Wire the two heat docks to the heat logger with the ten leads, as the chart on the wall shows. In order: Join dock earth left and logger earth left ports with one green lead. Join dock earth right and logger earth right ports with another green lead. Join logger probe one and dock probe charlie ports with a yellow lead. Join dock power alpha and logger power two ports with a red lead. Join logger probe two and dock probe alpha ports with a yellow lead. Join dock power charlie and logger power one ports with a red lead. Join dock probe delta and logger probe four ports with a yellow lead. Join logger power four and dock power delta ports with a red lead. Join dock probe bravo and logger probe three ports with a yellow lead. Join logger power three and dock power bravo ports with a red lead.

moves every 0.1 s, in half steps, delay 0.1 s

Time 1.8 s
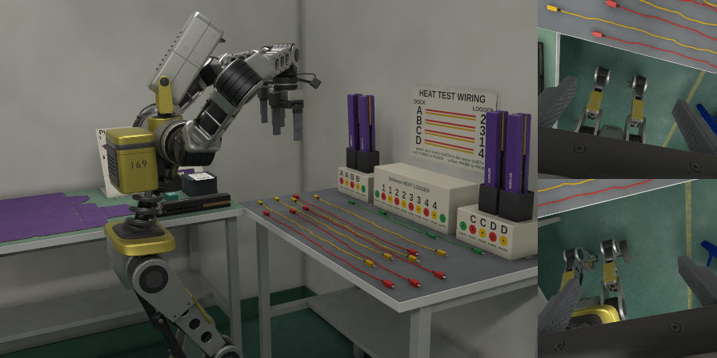C513 R512564640500600500545500411110e484522575 L502566717500600500544500410110e447524762

hold
B500500497
B500500488
B500500475
R500500498 L500500498 B500500463
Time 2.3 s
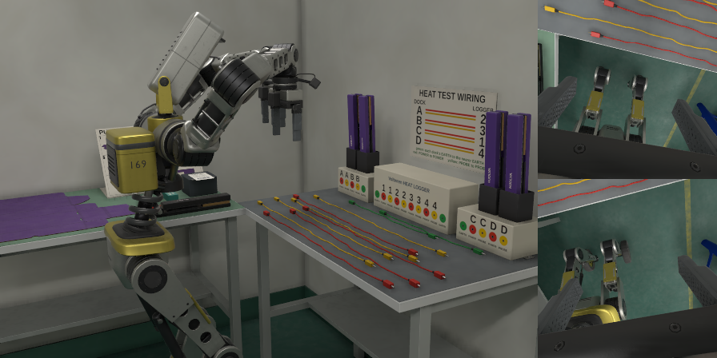C513 R511564638500600500543500409110e483522574 L504566715500600500542500409110e449524762

B500500453
L500500498 B500500444
R498500498 B500500436
L500500498 B500500430
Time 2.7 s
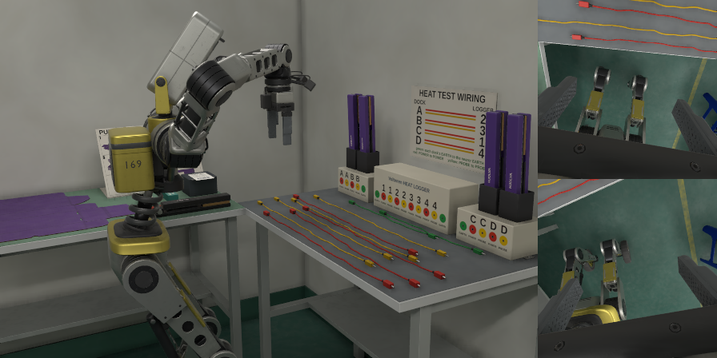C513 R505564624500600500528500404110e469522565 L510566701500600500528500404110e461524756

B500500426
B500500424
B500500424
B500500426
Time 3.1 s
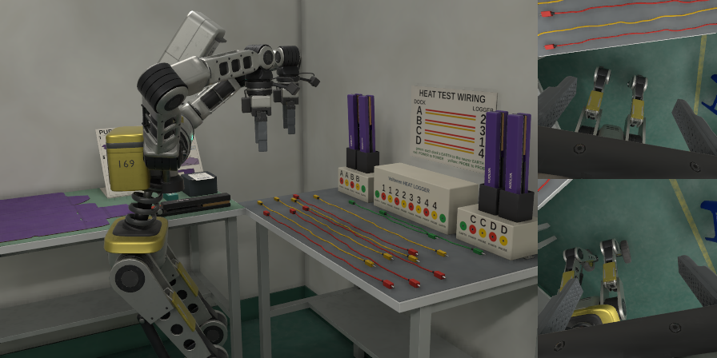C513 R493564604500600500506500400110e445522555 L515566678500600500506500400110e480524743

B500500430
B500500436
B500500444
B500500453
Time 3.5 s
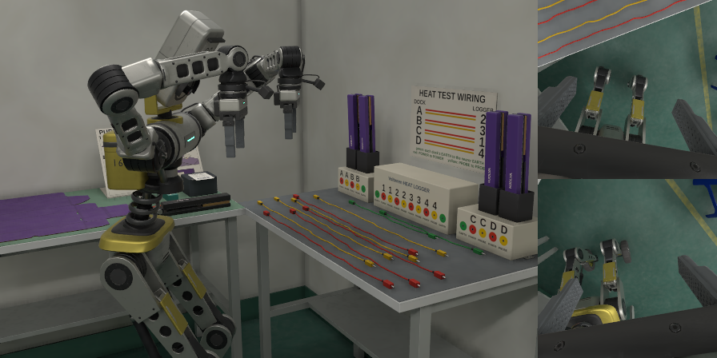C513 R478564589500600500485500401110e420522552 L515566657500600500485500401110e494524728

R502500500 B500500464
B500500476
R502500502 L502500502 B500500488
R502500502 B504500497
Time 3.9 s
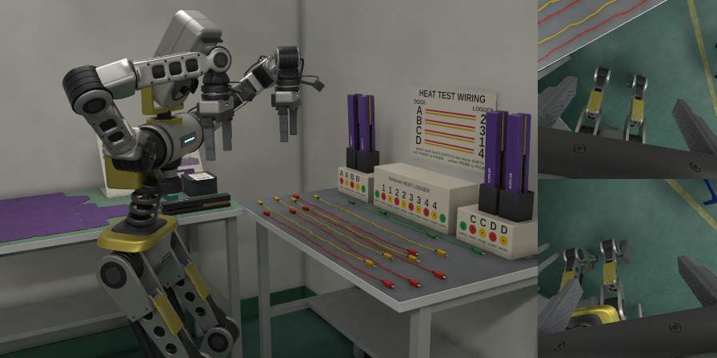C513 R470564583500600500475500403110e407522552 L513566648500600500475500403110e501524718

B513500501
B525500501
B538500500
B549500499
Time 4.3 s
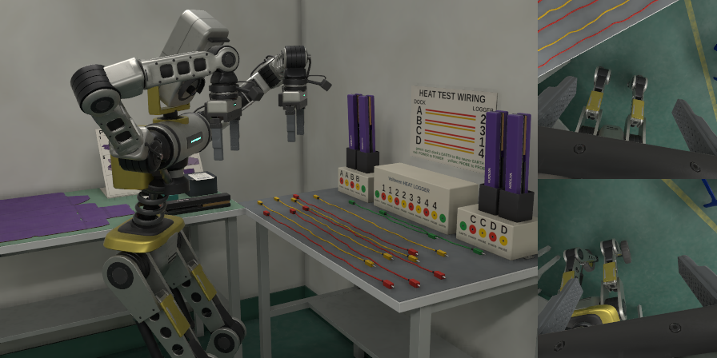C513 R477564582500600500475500403110e412522551 L520566646500600500475500403110e506524716

B556500499
B560500500
B562500500
B562500500
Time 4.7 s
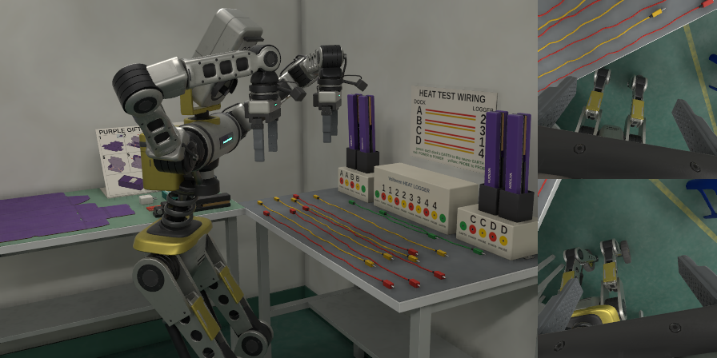C513 R502564576500600500475500403110e434522545 L545566640500600500475500403110e529524710

B558500500
B552500500
B543500500
B532500500
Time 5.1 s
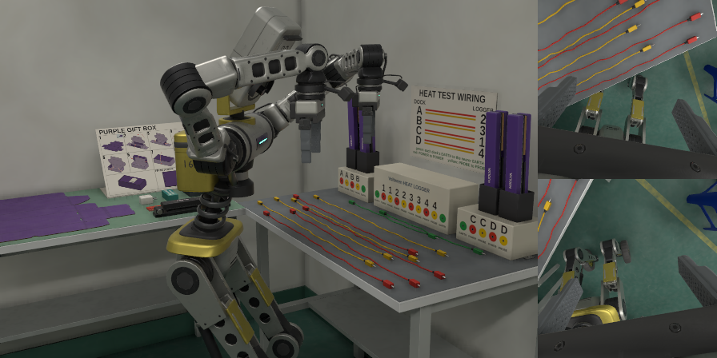C513 R526565569500600500475500403110e459522538 L569566633500600500475500403110e554524704

B520500500
L496498502 B508500501
B501500507
B499500517
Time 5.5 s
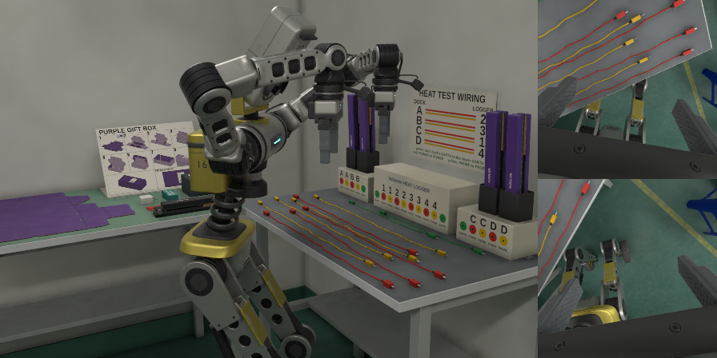C513 R533565568500600500476500403110e469522536 L576566632500600500475500403110e564524702

B500500530
B500500542
R502500502 L502500502 B500500552
B500500560
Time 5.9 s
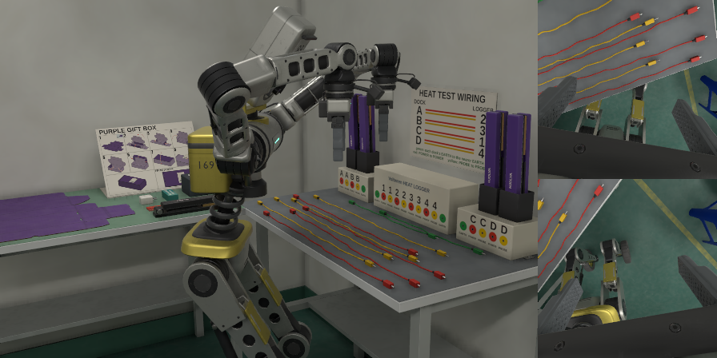C513 R541565574500600500486500401110e479522536 L577566642500600500485500401110e559524709

L500500502 B501500567
R502500500 B501500572
L500500502 B500500575
B500500576
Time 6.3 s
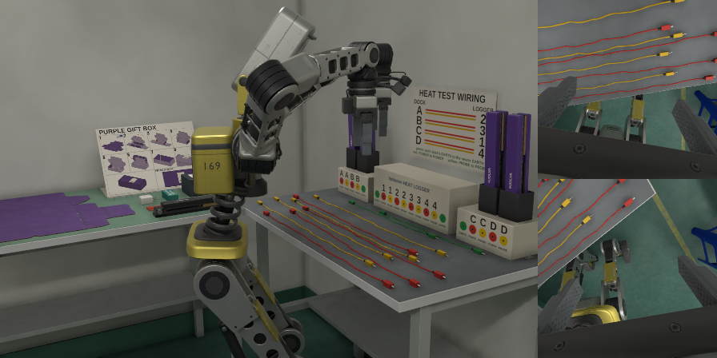C513 R556564589500600500506500400110e502522539 L577566664500600500506500400110e546524724

B500500575
B500500571
B500500565
B500500558
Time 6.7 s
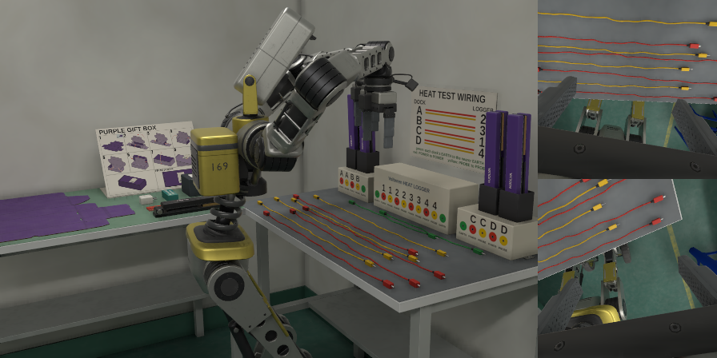C513 R568564608500600500529500404110e527522547 L572566686500600500528500404110e528524738

L500500498 B500500549
B500500539
B500500527
R498500498 B500500515
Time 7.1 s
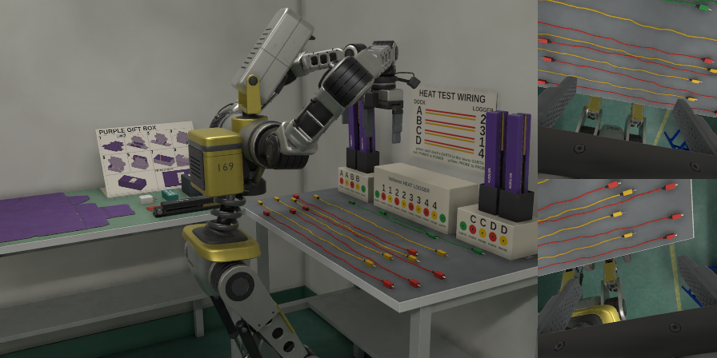C513 R574564622500600500542500409110e544522557 L566566699500600500542500409110e512524746

L500500498
R500500498
hold
hold
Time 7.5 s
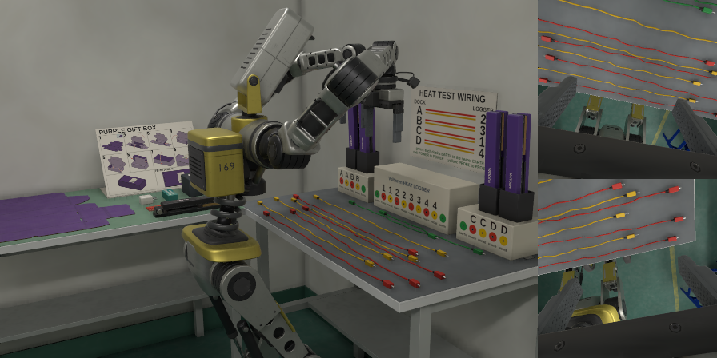C513 R574564623500600500543500410110e545522558 L566566700500600500543500410110e511524746

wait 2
L504502498500500498500
L510504499498502496500
L516508497499504492500
L524512496499506486500
